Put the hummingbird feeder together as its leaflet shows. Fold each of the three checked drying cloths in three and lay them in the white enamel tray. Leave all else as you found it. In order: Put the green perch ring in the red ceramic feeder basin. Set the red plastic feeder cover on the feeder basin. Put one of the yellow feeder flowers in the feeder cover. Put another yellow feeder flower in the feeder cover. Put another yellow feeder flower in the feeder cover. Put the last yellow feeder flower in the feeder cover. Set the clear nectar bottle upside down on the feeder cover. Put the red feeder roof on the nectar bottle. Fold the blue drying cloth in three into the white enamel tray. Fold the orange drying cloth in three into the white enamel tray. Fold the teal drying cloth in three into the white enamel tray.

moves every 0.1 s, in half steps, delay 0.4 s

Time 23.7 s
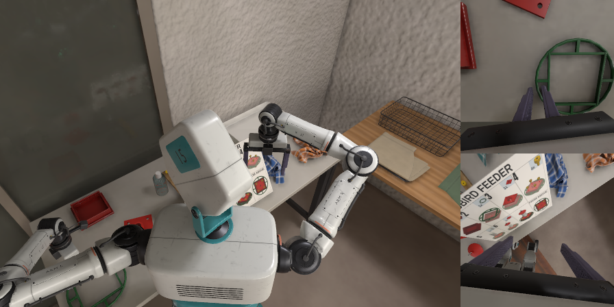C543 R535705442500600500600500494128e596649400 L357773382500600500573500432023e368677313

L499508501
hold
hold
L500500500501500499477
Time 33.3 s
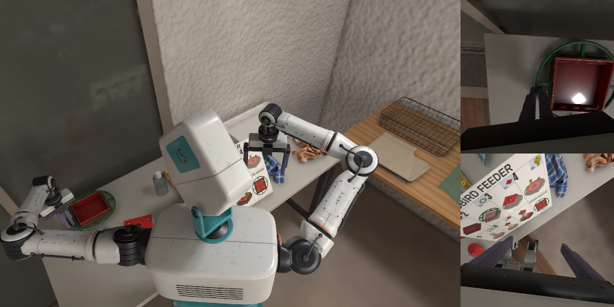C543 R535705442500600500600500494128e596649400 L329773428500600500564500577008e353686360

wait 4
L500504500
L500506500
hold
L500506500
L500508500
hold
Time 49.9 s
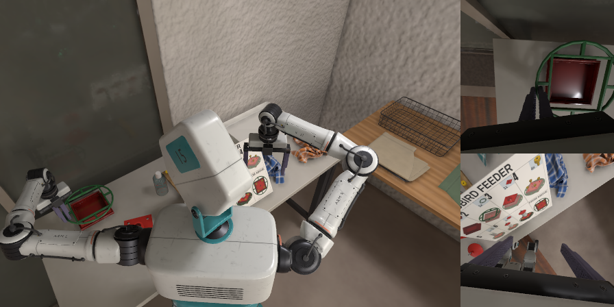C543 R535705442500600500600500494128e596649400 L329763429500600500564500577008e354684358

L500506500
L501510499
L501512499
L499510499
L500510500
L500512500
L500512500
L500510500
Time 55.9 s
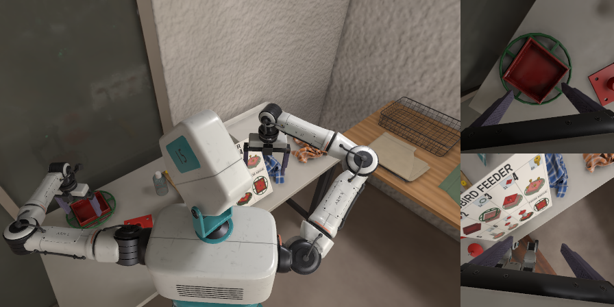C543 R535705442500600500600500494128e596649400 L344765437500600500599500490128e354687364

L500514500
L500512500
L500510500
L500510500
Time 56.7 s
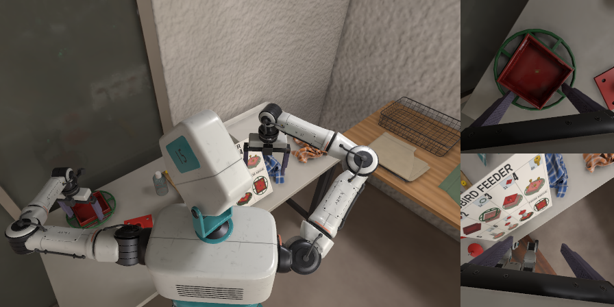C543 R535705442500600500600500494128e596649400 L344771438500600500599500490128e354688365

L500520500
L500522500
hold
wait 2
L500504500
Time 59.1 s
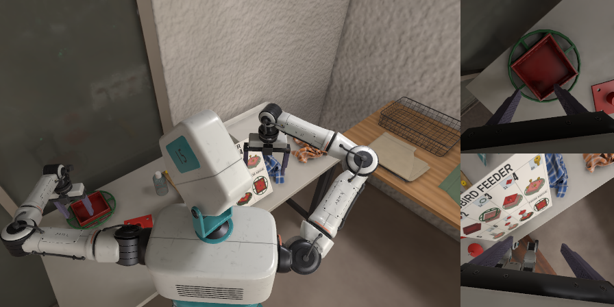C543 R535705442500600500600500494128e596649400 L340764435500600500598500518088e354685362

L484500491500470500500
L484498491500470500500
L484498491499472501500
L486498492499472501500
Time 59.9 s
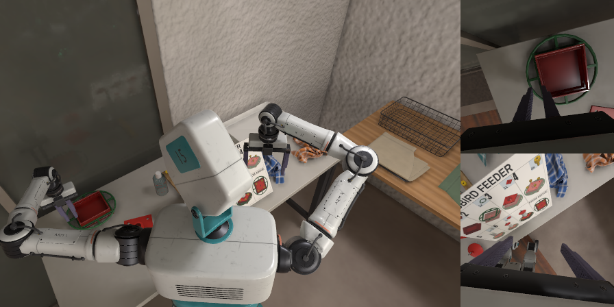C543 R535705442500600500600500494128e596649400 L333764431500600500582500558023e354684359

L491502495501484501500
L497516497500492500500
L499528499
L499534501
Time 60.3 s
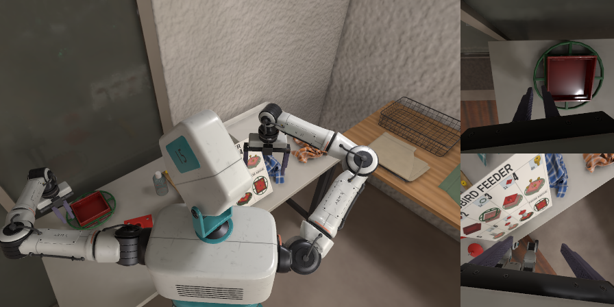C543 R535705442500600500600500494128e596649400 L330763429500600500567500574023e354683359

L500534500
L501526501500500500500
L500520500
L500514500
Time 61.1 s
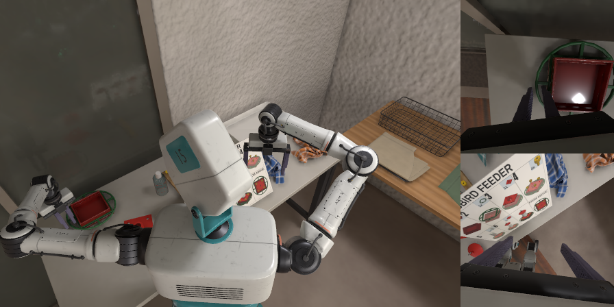C543 R535705442500600500600500494128e596649400 L329773428500600500563500577023e354684360

hold
L500500500500500500477
hold
hold
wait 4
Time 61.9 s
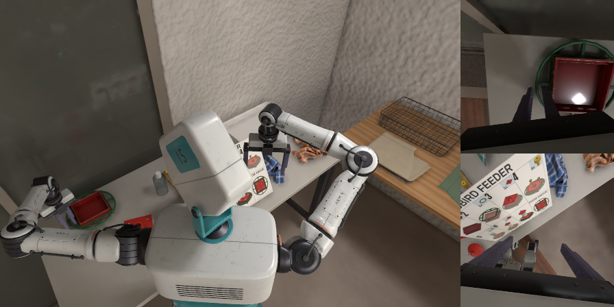C543 R535705442500600500600500494128e596649400 L329774428500600500563500577023e354685360

hold
L500498500
hold
L500496500
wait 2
L500498500
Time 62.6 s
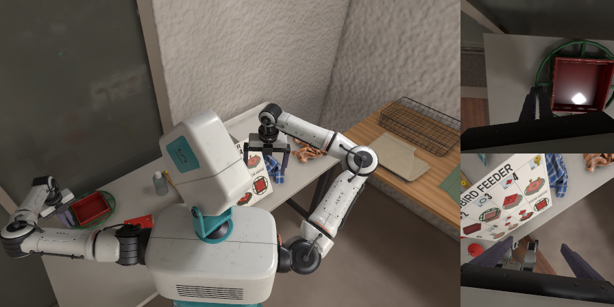C543 R535705442500600500600500494128e596649400 L329774428500600500564500577008e354685360

hold
hold
hold
L500502500
L500504500
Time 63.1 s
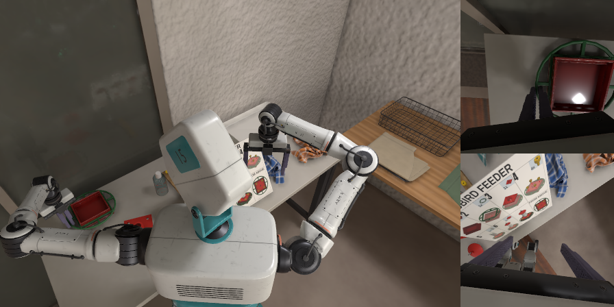C543 R535705442500600500600500494128e596649400 L329773428500600500564500577008e354684360

hold
L500502500
L500502500
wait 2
L500500500500500500515
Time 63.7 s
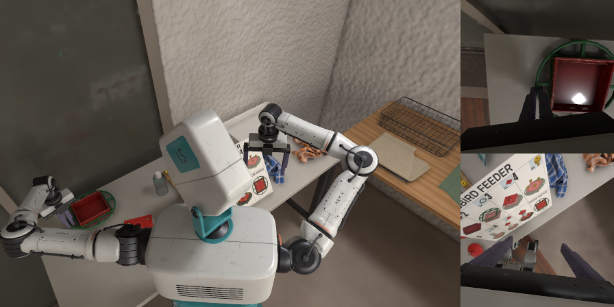C543 R535705442500600500600500494128e596649400 L329774428500600500563500577008e354684360

hold
hold
hold
hold
hold
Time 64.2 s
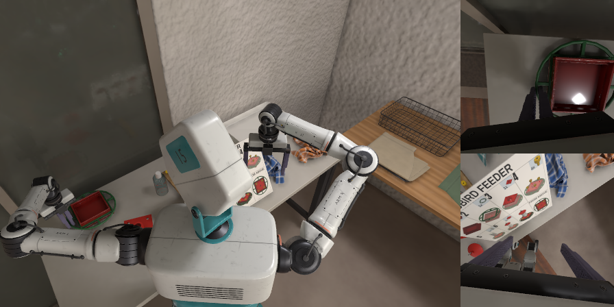C543 R535705442500600500600500494128e596649400 L329774428500600500564500577008e354685360

L500480500
L500460500
L500452500
L500458500
L500476500
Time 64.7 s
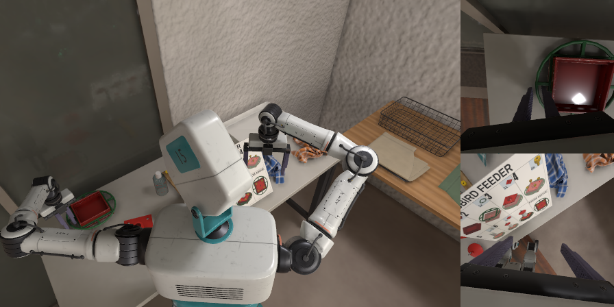C543 R535705442500600500600500494128e596649400 L329774428500600500564500577023e354685360

L500492500
hold
hold
L517498499500504500539
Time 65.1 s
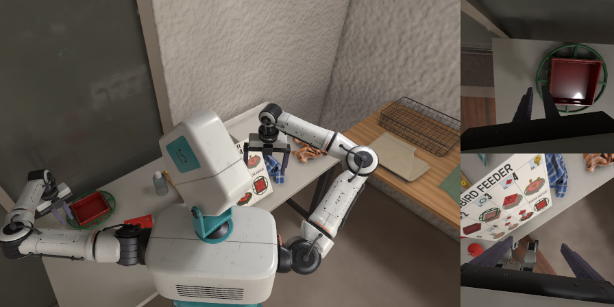C543 R535705442500600500600500494128e596649400 L329764428500600500564500577023e354683358

L538494500500510500500
L558492499500514500500e501494482
L571490500500518500500
L576490500500522500500
L581490498499522499500
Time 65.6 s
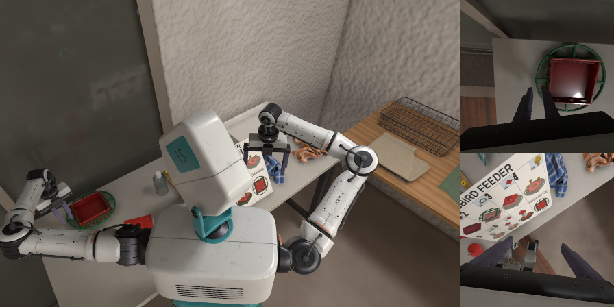C543 R535705442500600500600500494128e596649400 L331764428500600500564500576023e354682358

L582490499500522497500
L579488499500520497500
L578492498499520499500
L579498497499520499500
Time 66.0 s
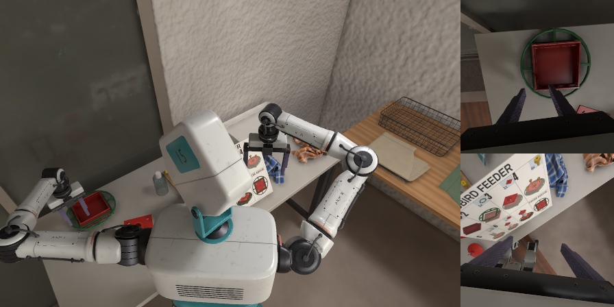C543 R535705442500600500600500494128e596649400 L345762428499600501574500567062e354680354

L581504498501518499500
L579506497500516500500
L580508495499516499500
L580508495499516499500
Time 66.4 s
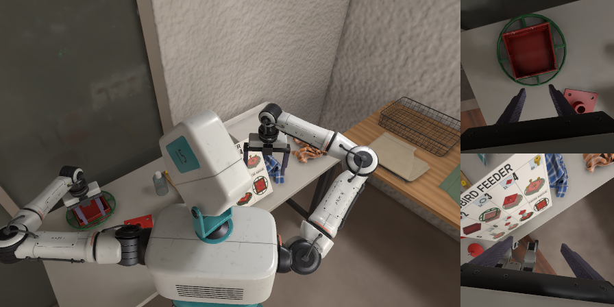C543 R535705442500600500600500494128e596649400 L363759428499600500584500555062e354680354

L580508495500516497500
L578508495500516497500
L572514495500514500500
L566524496500512500500
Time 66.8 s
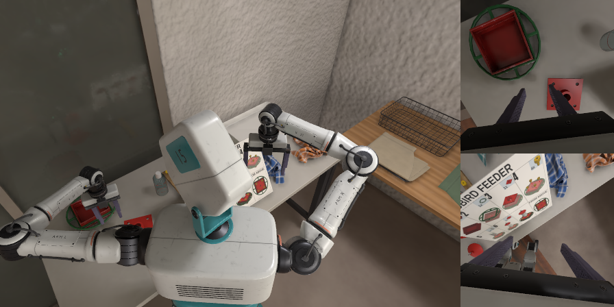C543 R535705442500600500600500494128e596649400 L380760427499600500590500543062e354682357

L545532495
L524532495
L508520497
L503508500
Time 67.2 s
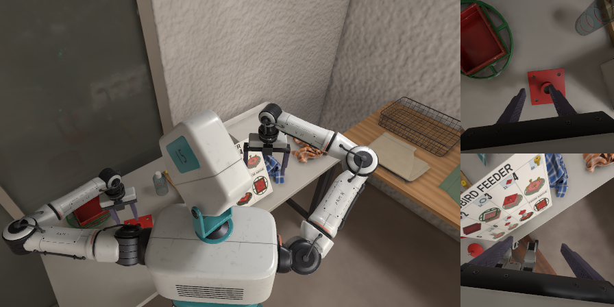C543 R535705442500600500600500494128e596649400 L397763426500600500595500532062e354687364

hold
hold
hold
hold
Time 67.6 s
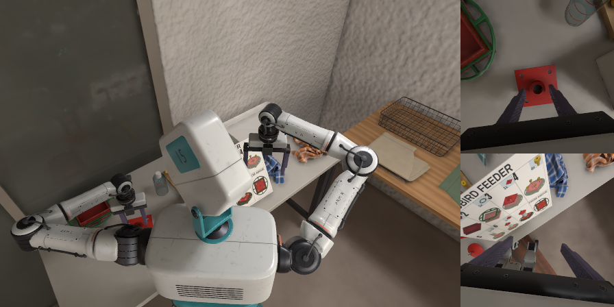C543 R535705442500600500600500494128e596649400 L404769425500600500596500530062e354691369

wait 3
L500508500
L500518500
L500522500
L500520500
L500516500
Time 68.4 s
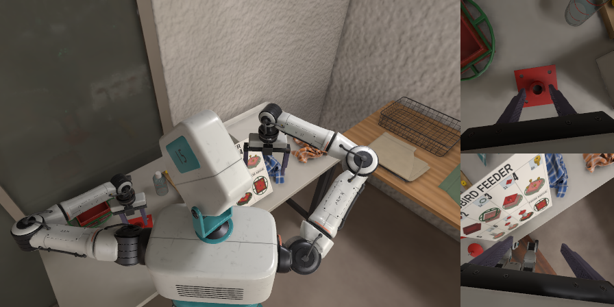C543 R535705442500600500600500494128e596649400 L404769425500600500595500530062e354691369

L500512500
L500508500
L500506500
hold
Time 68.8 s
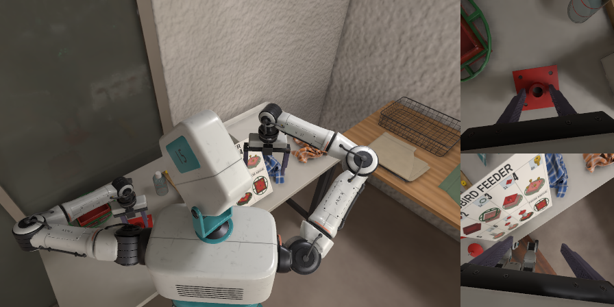C543 R535705442500600500600500494128e596649400 L404773425500600500595500530062e354692369

hold
hold
L500498500500500500460
L500498500500500500460
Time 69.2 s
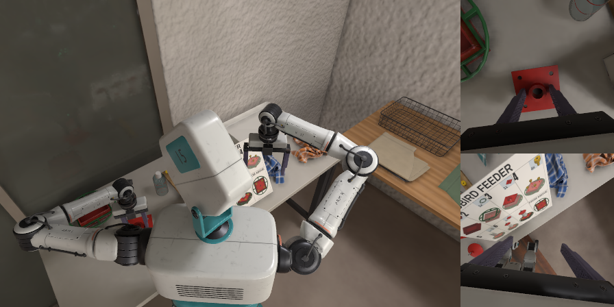C543 R535705442500600500600500494128e596649400 L404775425500600500595500530062e355692369

L500500500500500500460
hold
L500500500500500500460
L500500500500500500490
L500500500500500500490
L500500500500500500490
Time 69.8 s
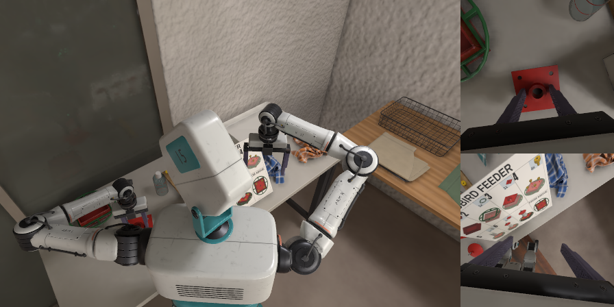C543 R535705442500600500600500494128e596649400 L404775425500600500595500530054e355692369

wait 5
L500486500
L499470501
L492454503
L480448507
L467452513
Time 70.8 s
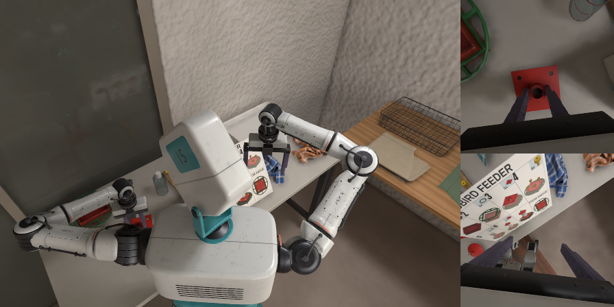C543 R535705442500600500600500494128e596649400 L404775425500600500595500530043e355692369

L454464518500496500500
L446478521500490500500
L440492524500486500500
L439498525500484500500
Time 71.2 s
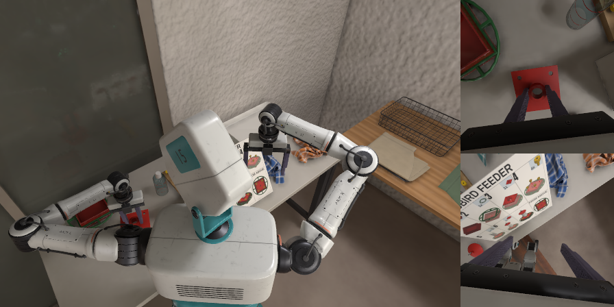C543 R535705442500600500600500494128e596649400 L401765426500600501596500530043e354690367

L437500524500484503500
L437498524500484503500
L437498524501484501500
L439498525500484500500
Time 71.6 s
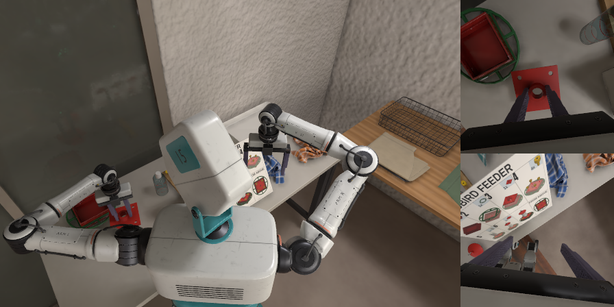C543 R535705442500600500600500494128e596649400 L389761431501600500593499537043e354687364

L437498527500484500500
L437498527501484501500
L439498525501484501500
L437496524500484503500
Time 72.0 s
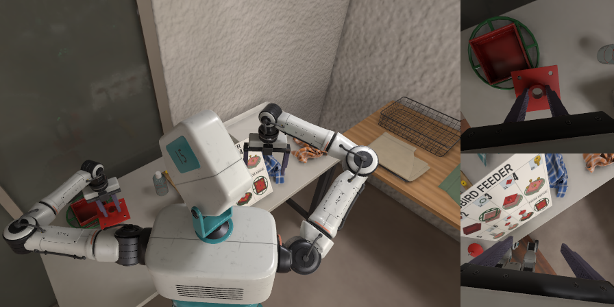C543 R535705442500600500600500494128e596649400 L375761436500600500588500548043e354686364

L439498525500486503500
L440508527501492501500
L443516524
L453516519e502510521
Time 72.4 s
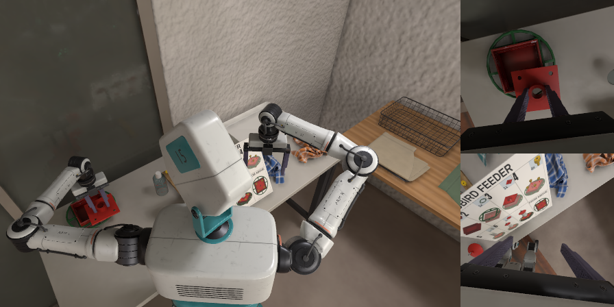C543 R535705442500600500600500494128e596649400 L361760442501600500581499559043e354688366

L467512513e502504518
L485504508
L496502502
hold
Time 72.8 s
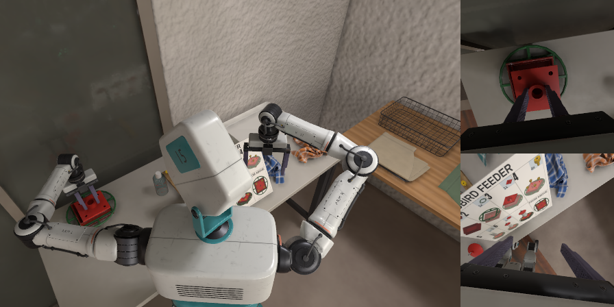C543 R535705442500600500600500494128e596649400 L349763447501600500578499563043e355692371

hold
L500498500
hold
hold
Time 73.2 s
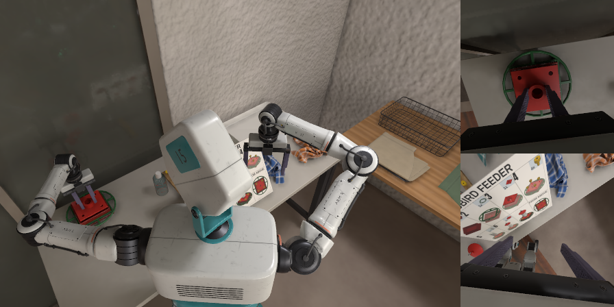C543 R535705442500600500600500494128e596649400 L346764449500600501578500562043e355693374

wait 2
L499502501
L499506501
L500508500
L500506500
L500506500
L500506500
L500506500
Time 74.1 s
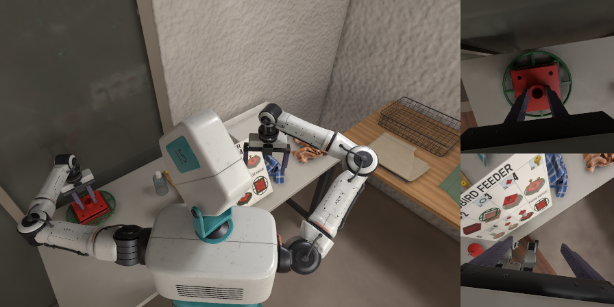C543 R535705442500600500600500494128e596649400 L345765449500600501578500563043e355693374

L501508499
L501510499499500499500
L501512499
L500510500
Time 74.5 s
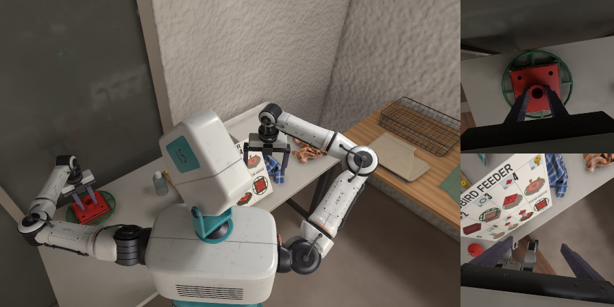C543 R535705442500600500600500494128e596649400 L345766449500600501578500563043e355693374

L500510500
L499510499
L499512499
hold
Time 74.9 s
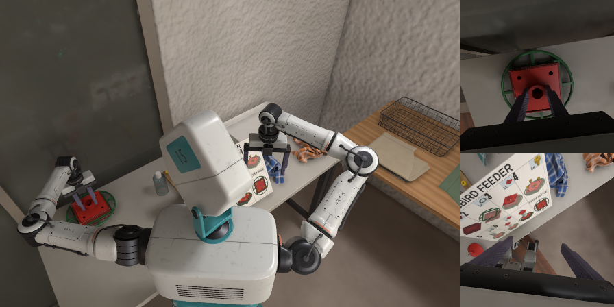C543 R535705442500600500600500494128e596649400 L345767449499600501578500563043e355693374

hold
L500506500
L500502500
L499500499
L499498499
L501496499
hold
